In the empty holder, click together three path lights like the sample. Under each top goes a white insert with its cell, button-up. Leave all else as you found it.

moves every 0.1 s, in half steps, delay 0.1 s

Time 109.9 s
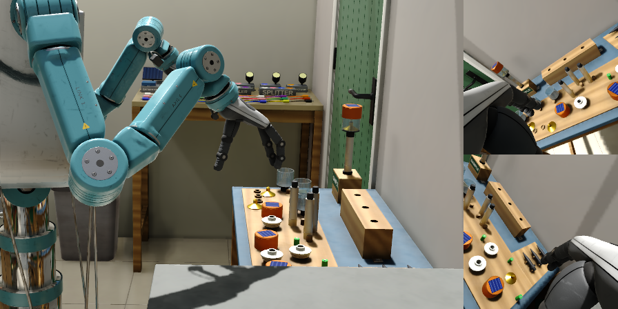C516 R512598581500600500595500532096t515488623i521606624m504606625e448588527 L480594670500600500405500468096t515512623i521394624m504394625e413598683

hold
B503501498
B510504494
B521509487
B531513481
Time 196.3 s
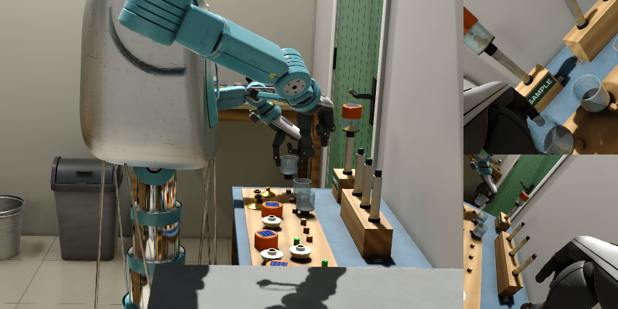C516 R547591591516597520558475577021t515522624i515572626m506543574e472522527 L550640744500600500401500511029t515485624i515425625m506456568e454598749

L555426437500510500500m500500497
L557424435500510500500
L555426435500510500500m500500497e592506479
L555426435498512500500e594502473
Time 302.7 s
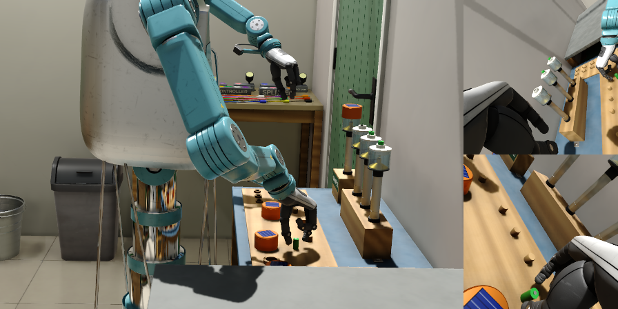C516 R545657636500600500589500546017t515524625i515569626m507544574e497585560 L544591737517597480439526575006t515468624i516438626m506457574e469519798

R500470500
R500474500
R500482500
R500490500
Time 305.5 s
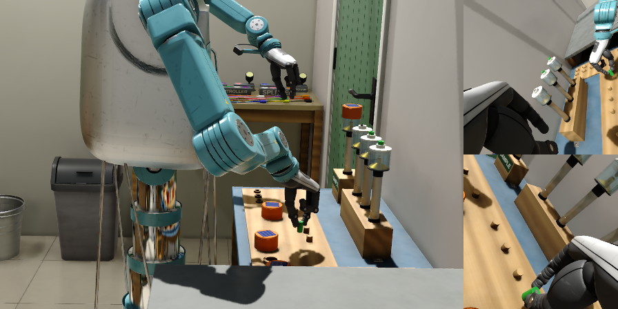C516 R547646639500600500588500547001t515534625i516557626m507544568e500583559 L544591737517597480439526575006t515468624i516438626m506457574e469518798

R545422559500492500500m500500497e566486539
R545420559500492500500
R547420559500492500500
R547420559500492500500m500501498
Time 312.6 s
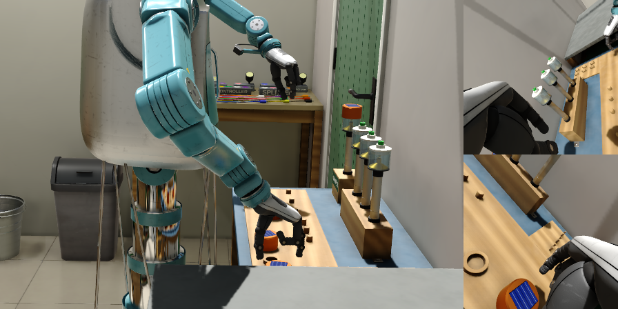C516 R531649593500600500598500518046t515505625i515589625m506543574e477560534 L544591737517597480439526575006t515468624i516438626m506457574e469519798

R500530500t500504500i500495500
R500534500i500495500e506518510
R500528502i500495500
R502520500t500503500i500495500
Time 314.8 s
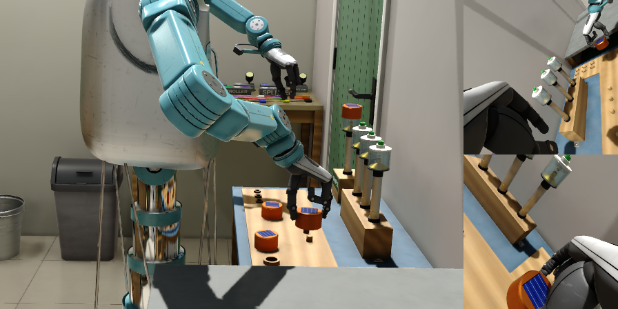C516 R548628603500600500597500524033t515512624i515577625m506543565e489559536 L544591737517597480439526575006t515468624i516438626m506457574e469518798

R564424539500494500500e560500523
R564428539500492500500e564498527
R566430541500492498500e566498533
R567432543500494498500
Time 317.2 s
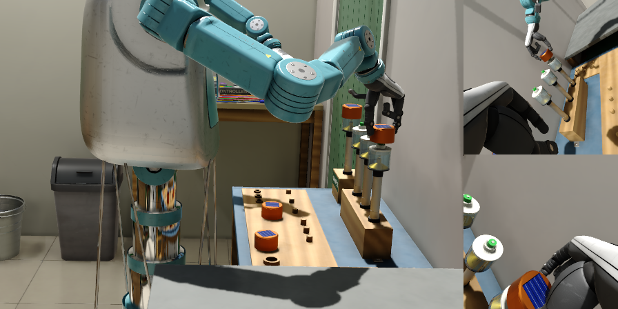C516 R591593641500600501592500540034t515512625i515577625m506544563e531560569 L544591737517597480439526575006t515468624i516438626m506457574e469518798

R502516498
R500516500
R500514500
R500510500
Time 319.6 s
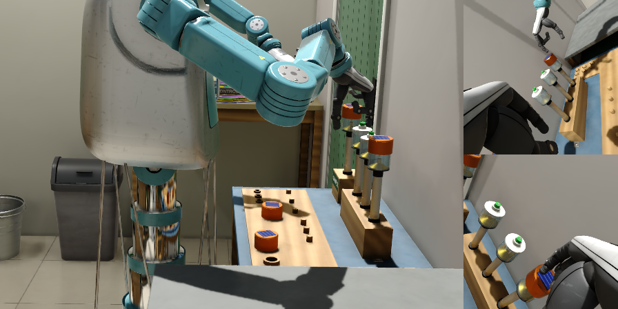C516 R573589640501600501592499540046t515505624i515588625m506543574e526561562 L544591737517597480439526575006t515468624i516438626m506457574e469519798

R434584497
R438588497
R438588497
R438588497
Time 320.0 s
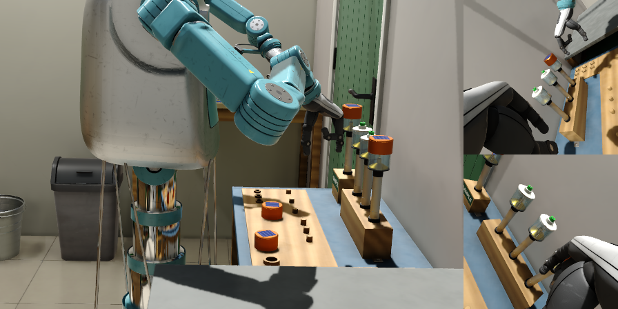C516 R556606639500600500592500540046t515505624i515588626m506543574e517569558 L545591737517597480439526575006t515468624i516438626m506457574e469518798

R440590495
R440588497
R440588497e454530495
R440588497e456526497
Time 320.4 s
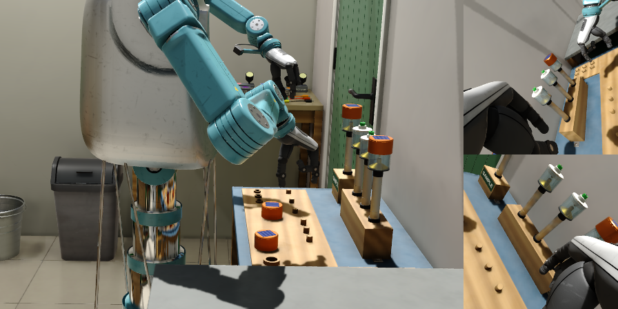C516 R543625639500600500592500540046t515505624i515588626m506543574e506577556 L545591737517597480439526575006t515468624i516438626m506457574e469518798

R444582497
R450570497
R462556498
R476540498
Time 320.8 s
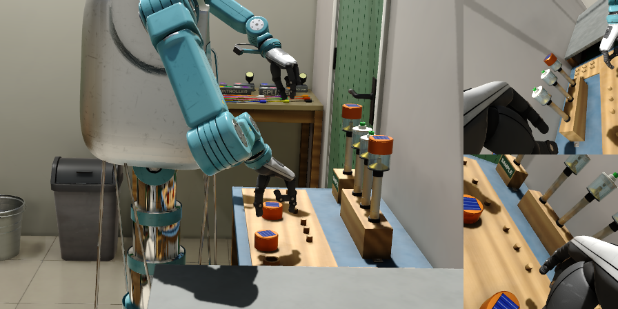C516 R531643638500600500592500540046t515505624i515588626m506543574e496583556 L544591737517597480439526575006t515468624i516438626m506457574e469518798

R490526500
R496512502
hold
hold
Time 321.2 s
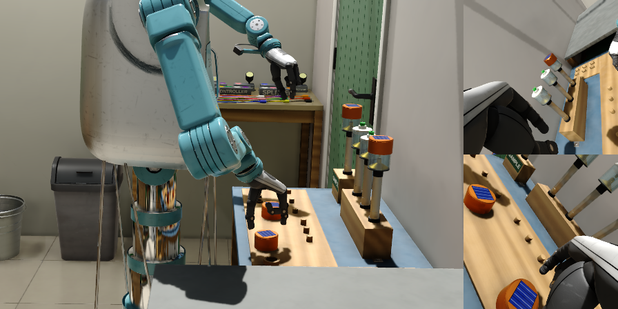C516 R527649638500600500592500540046t515505624i515588626m506543574e493585557 L545591737517597480439526575006t515468624i516438626m506457574e469518798

R500510498
R502520498t500502500i500498500
R500528500t500505500i500496500
R500534500500502500500i500496500
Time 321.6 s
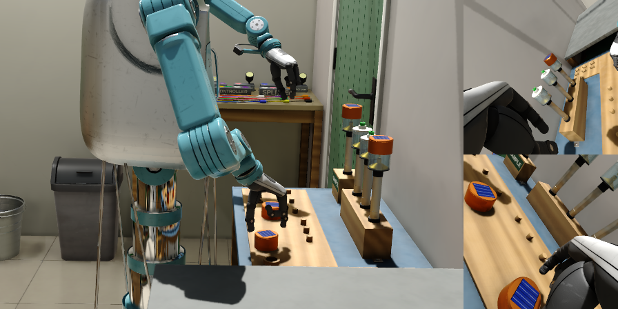C516 R527651638500600500592500540045t515505624i515588626m506543574e493585557 L544591737517597480439526575006t515468624i516438626m506457574e469518798

R500530500t500504500i500496500e502506508
R500520500t500504500i500495500
R500510500t500504500
Rt500504500i500495500
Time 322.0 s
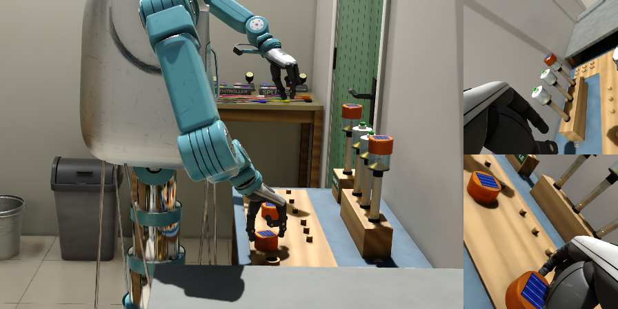C516 R527657638500600500592500539038t515510624i515583626m506543574e493586559 L544591737516597480439526575006t515468624i516438626m506457574e469518798

Rt500503500i500495500
Rt500501500i500497500
Rt500507499i501493499m500500498
Rt500512499i501488499m500500497
R500498500t501513499m500500497
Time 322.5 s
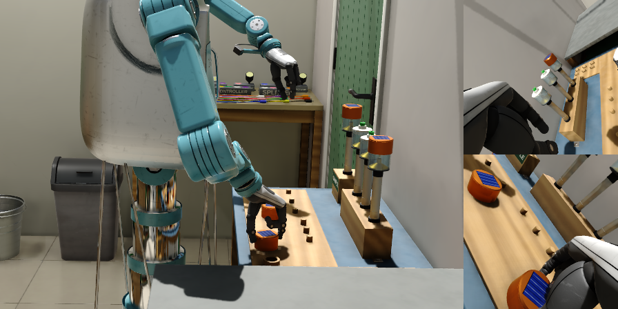C516 R527657638500600500592500539035t515512624i515580626m506543574e492587559 L545591737517597480439526575006t515468624i516438626m506457574e469518798

R500486500t501515498i501486498m500500497
R502470500m500500497
R512454504m500500497
R524440506500498500500m500500497
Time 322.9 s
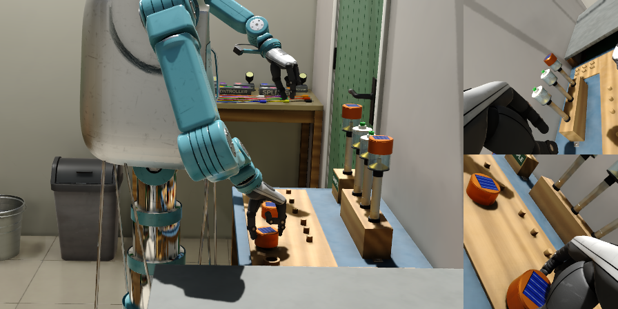C516 R527654638500600500592500539032t515513624i515579625m506543570e493586558 L544591737517597480439526575006t515468624i516438626m506457574e469518798

R540428510
R552420515500496500500m500500497e552478505
R558416519e560474511
R562416519500496502500m500500497
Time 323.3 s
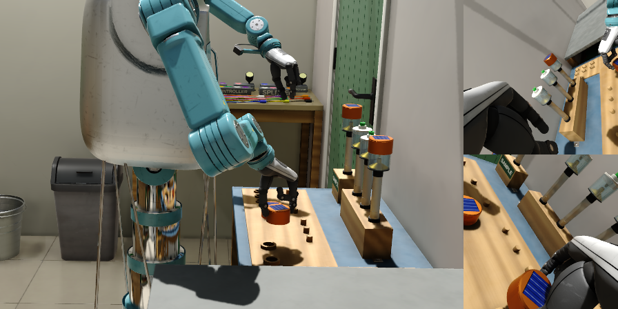C516 R535640640500600500591500541032t515514624i515579625m506543567e500582558 L544591737517597480439526575006t515468624i516438626m506457574e469519798

R562416519500496502500
R560414519500496500500
R560414519500496500500m500501499
R560416519500496500500
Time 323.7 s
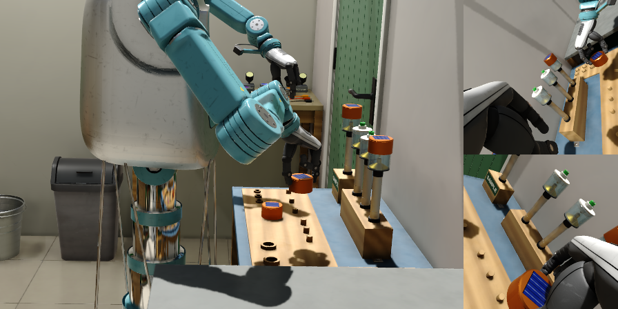C516 R548621644500600500590500543032t515514624i515579625m506543564e512576561 L545591737517597480439526575006t515468624i516438626m506457574e469518798

R562416519498496500500
R562416519e556456527
R562416519500496498500e552452527
R562418519e548454527
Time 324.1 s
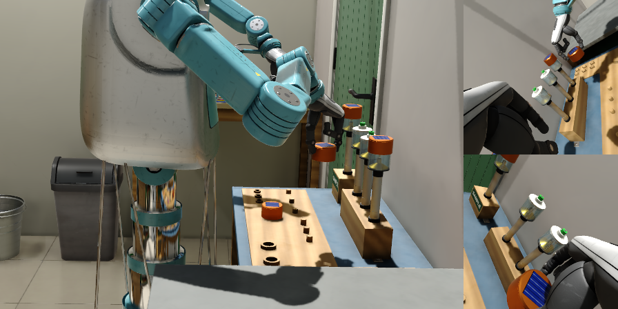C516 R559605647499600499589501546033t515514624i515579625m506544563e524568566 L544591737517597480439526575006t515468624i516438626m506457574e469518798

R570426521500496500500
R580438523500496500500
R588456525502496500500
R590476525502496500500
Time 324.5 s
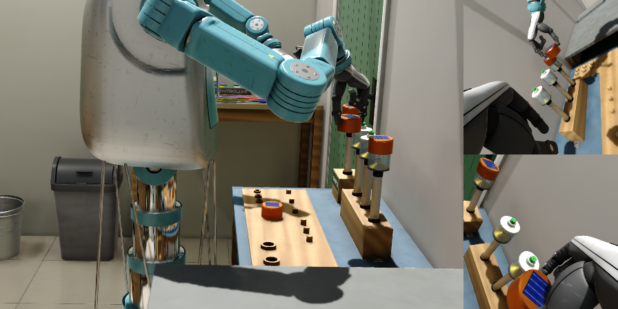C516 R576587652500600499587501549033t515514624i515579625m506544563e534559573 L544591737516597480439526575006t515468624i516438626m506457574e469518798

R580496521500496498500
R562514517
R536524508500498498500
R516526502
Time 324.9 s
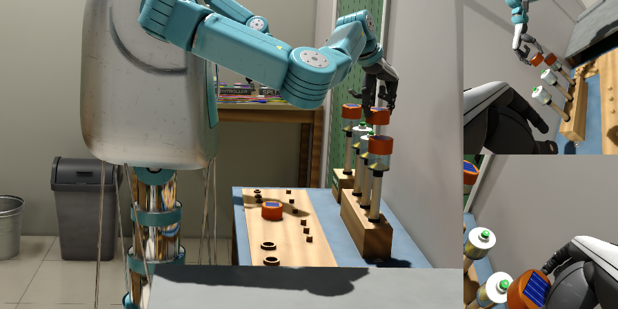C516 R591585657499600500586501551033t515514624i515579625m506544563e539555582 L545591737517597480439526575006t515468624i516438626m506457574e469518798

R504518500
hold
hold
hold
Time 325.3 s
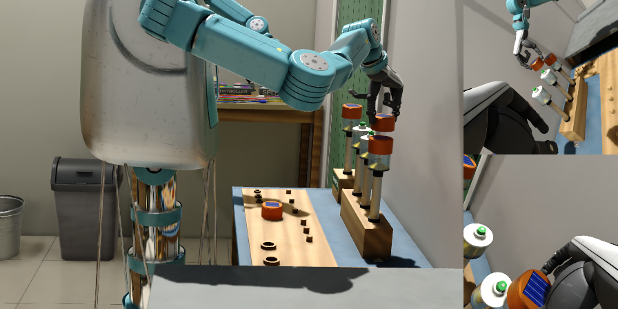C516 R595589657500600500586500551033t515514624i515579625m506544563e538557583 L544591737517597480439526575006t515468624i516438626m506457574e469518798

R492502512
R484504524
R478510532
R478516532
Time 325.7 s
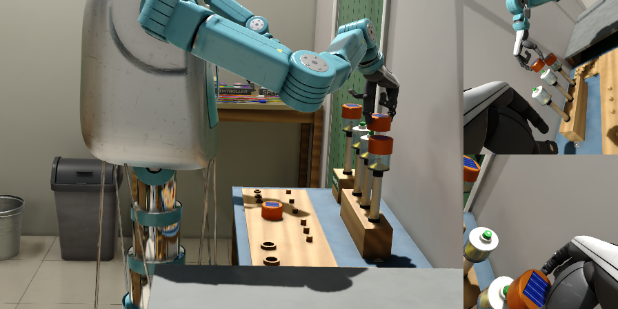C516 R592590661500600500586500551033t515514624i515579625m506544563e539557585 L545591737517597480439526575006t515468624i516438626m506457574e469518798

R486524522
R496528508
R500526500502500500500
R500518498
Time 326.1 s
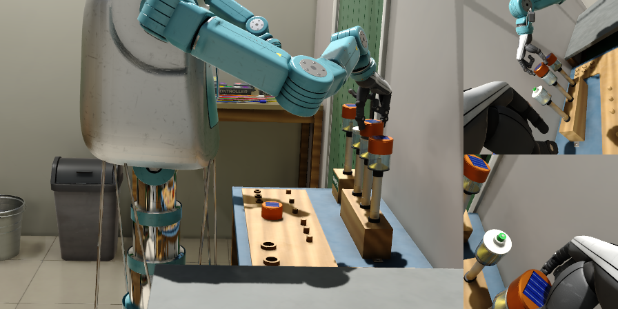C516 R590595665500600500586500551033t515514624i515579625m506544563e538560587 L544591737517597480439526575006t515468624i516438626m506457574e469518798

R500514500
R500514500
R500510500
hold
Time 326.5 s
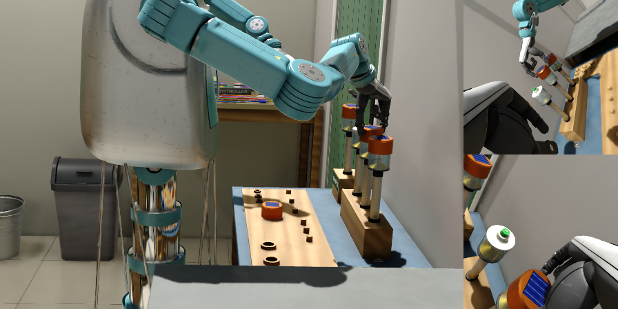C516 R590598665500600500586500551033t515514624i515579625m506544563e537562587 L544591737517597480439526575006t515468624i516438626m506457574e469518798

hold
R500502500t501510499i501489499m500501499
R500504500t500504500i500496500m500501500
Rt500499500i500501500m500499500
Rt500499500i500501500m500499501
Rt500498500i500502500
Rt500498500i500502500
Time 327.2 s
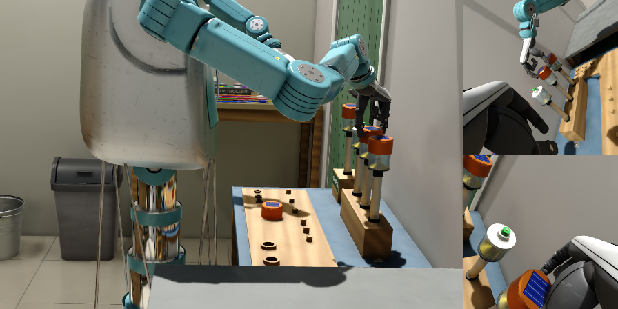C516 R590599664500600500586500551035t515512624i515580626m506544563e537563587 L544591737517597480439526575006t515468624i516438626m506457574e469518798

Rt500495500i500506500m500500501
R500496500t500494500i500507500m500499505 L500502498
R500482500m500500506 L500510492502496502500
R498468498m500500506 L500520484502494502500t500504500i499497500
R494466488500498500500t500499500m500500506e506480484 L498528478502492502500t500509500i499491500
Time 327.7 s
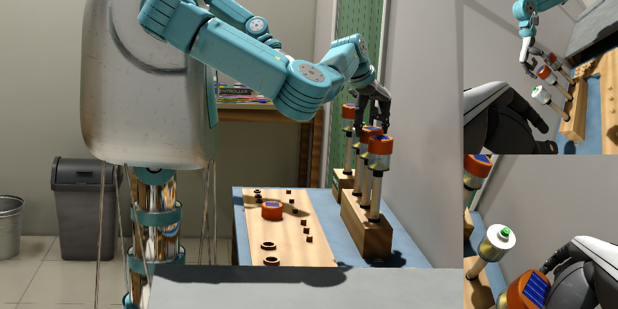C516 R590597664500600500586500551044t515506624i515587626m506543568e537562587 L544592736516597481438525575006t515468624i516438626m506457574e470519798

R490468480500496498500 L498534476504492502500t500514500i500486500
R486470472502496498500m500500503 L498538472504492504500t500517500i500482500
R476478460502494498500 L498546470504490504500t500519500i500482500
R469490446502492496500 L498552466504486504500t500515500i500486500
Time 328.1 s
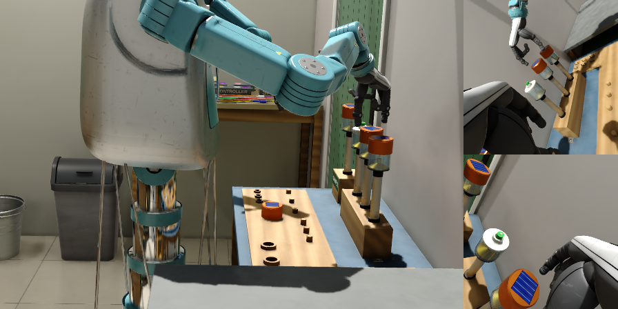C516 R588590661501600501585499553046t515505624i515588626m506543574e537559582 L544599731515598484434522572025t515481624i515425626m506457574e474524798

R465496436504490494500 L500556462504484504500t500509500
R459496421506488494500 L499568452506482506500
R451496409504488494500 L495578444508480506500
R447498405504486494500 L491580438508478506500
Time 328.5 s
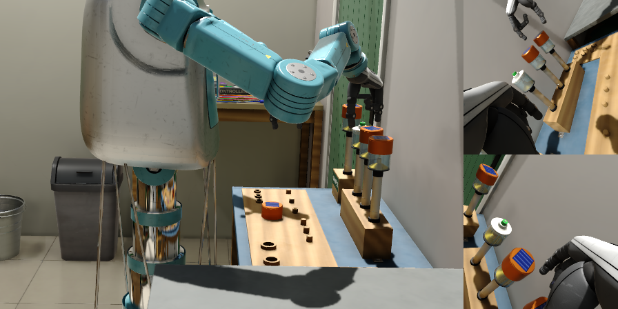C516 R581588647505600504580493559046t515505624i515588626m506543574e529560566 L544612723512599488425517564046t515495625i515411626m506457574e476545797

R445500405506486494500 L485578434508478508500
R443502405506486494500e401462399 L481576432506478508500
R443504405506486494500 L479574430506480508500
R443506407506486494500 L479572430506480508500e489592416
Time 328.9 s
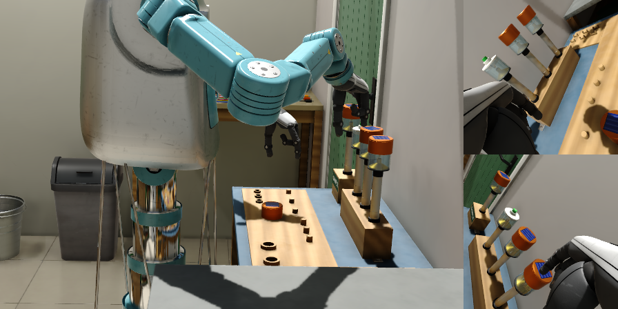C516 R571588629510599508575487565046t515505624i515588626m506543574e511555544 L541627711508599494416510554046t515495625i515411626m506457574e475574784

R443508407508486494500 L479568432506480508500
R443508407508484496500 L481558440504484506500
R445506411506486496500 L483548452502486506500
R453506421506488496500 L488536470502492504500
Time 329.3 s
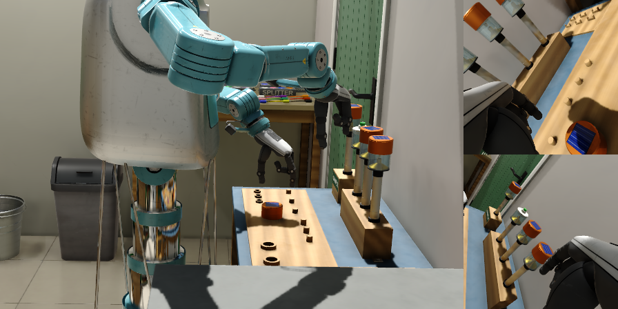C516 R557590607513598515565480573046t515505624i515588626m506543574e487539529 L536643695502600499408502540046t515495625i515411626m506457574e472591766

R461506434506490496500 L494526484502496502500
R475504452504494496500 L498516494
R484502470502496498500
R492502486
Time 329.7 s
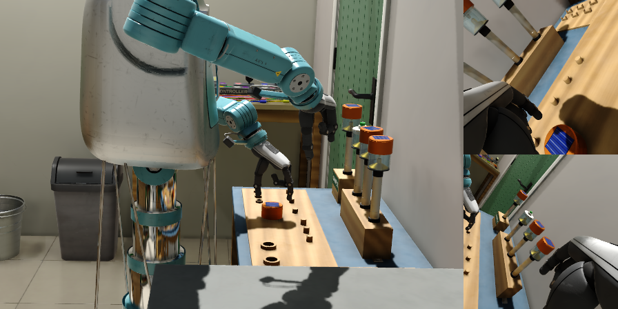C516 R548591593516597520559475576046t515505624i515588626m506543574e473525527 L534649691500600501407500536046t515495625i515411626m506457574e470595760

hold
hold
hold
L500508500
L500520500t500498500i500501500
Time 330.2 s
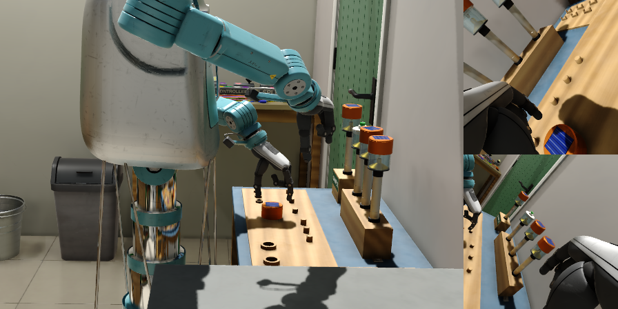C516 R547591591515597521559474577046t515505624i515588626m506543574e472523527 L534649691500600500407500536046t515495625i515411626m506457574e470595760

L500530500t500496500i500503500
L500534500t500496500
L500528500t500496500i500503500
L500520500t500496500i500503500
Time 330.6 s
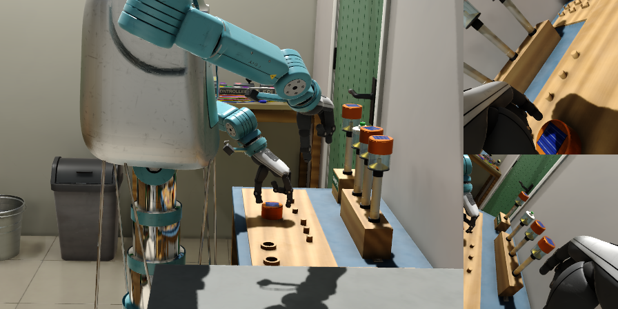C516 R547591592515597521558474577046t515505624i515588626m506543574e472523527 L534655691500600501407500536042t515492625i515414626m506457574e469596758

L500512500i500503500
Lt500497500i500503500
Lt500497500i500504500
Lt500497500
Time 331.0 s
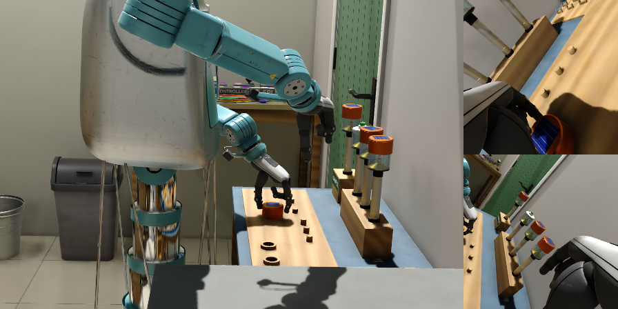C516 R547591592515597521558474577046t515505624i515588626m506543574e472523527 L534658691500600500407500536038t515489625i515416626m506457574e469596758

Lt500497500i500504500
Lt500499500i500501500
L500498500t500494499i500506499m501500499
L500486500t501489499i501511499m501500497
L500470502t501487498i501513498
L506452502t501486498i501514498m500500497
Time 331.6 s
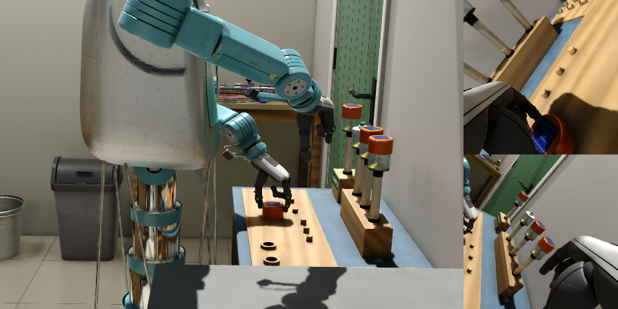C516 R547591592515597521558474577046t515505624i515588626m506543574e472523527 L534656691500600501407500536033t515486624i515420626m506457573e469596758

L516436502t501486498m500500497
L534424502m500500497e540492512
L550418505m500500497
L558416507
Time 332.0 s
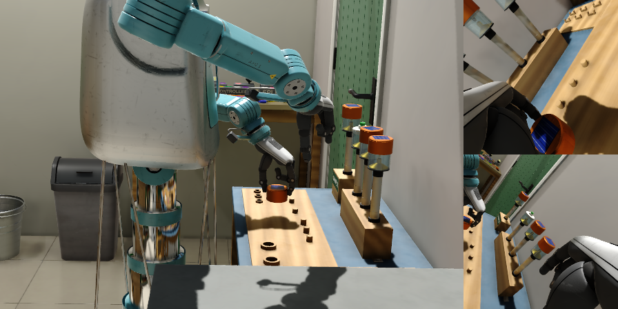C516 R547591592515597521558474577046t515505624i515588626m506543574e472523527 L538644691500600500407500536032t515486624i515421625m507456569e473594760

L558414509m500500497
L558414509
L558414507
L558414507m500499497
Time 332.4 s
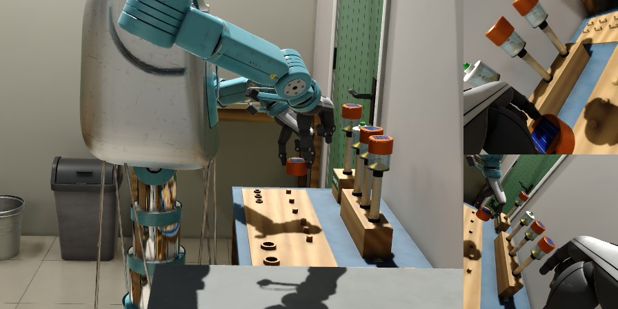C516 R547591592515597521558474577046t515505624i515588626m506543574e472523527 L550625693500600500407500536032t515486624i515421625m507456566e486592760

L558412507
L558414507
L560414507
L560416507
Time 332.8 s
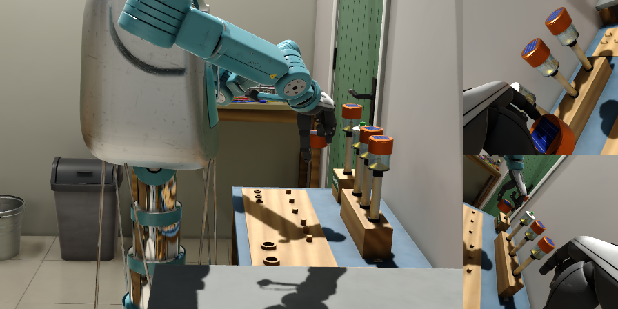C516 R547591592515597520558474577046t515505624i515588626m506543574e472523527 L561609694500600500407500536033t515486624i515421625m507456563e501588758

L564420509
L574436509
L582456511
L580476509
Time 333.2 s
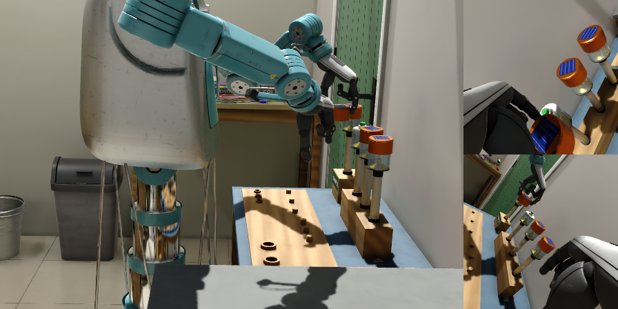C516 R547591592515597520558474577046t515505624i515588626m506543574e472523527 L577590696500600501407500536033t515486624i515421625m507455563e516580753

L568492507502502498500
L546506505
L524512504
L510510502
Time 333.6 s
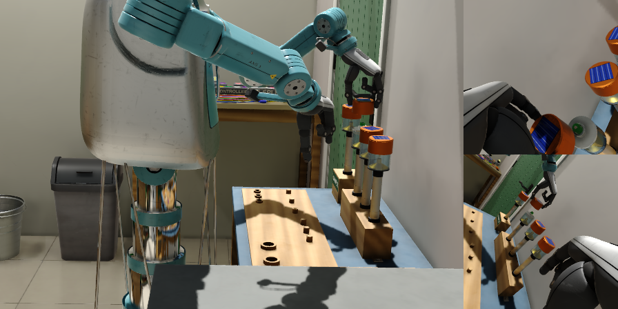C516 R547591592515597520558474577046t515505624i515588626m506543574e472523527 L591588698500600501407500537033t515486624i515421625m507455563e523575750

hold
hold
hold
L494502486498500500500
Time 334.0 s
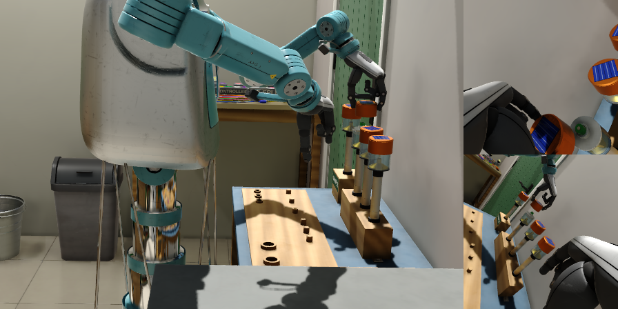C516 R547591592515597521558474577046t515505624i515588626m506543574e472523527 L592589698501600502407500537033t515486624i515421625m507455563e523575750

L488504472
L484510464
L484516464498500500500
L490524476
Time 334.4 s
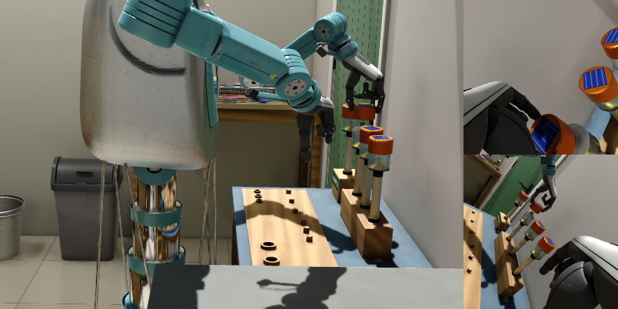C516 R547591592515597521558474577046t515505624i515588626m506543574e472523527 L590591692501600501407500537033t515486624i515421625m507455563e523576747

L496528492
L500526500
L500518500
L500514500
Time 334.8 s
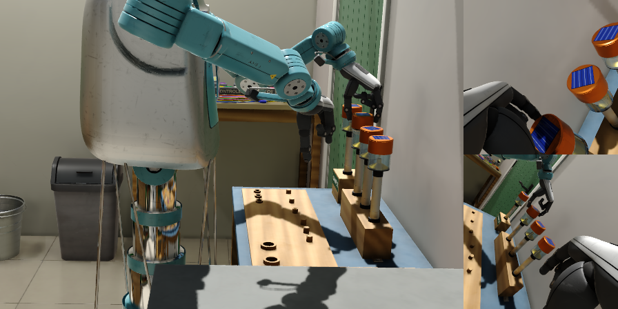C516 R547591592515597521558474577046t515505624i515588626m506543574e472523527 L589596690501600500407501537033t515486624i515421625m507455563e521579746

L500514500
L500510502
hold
R500500500
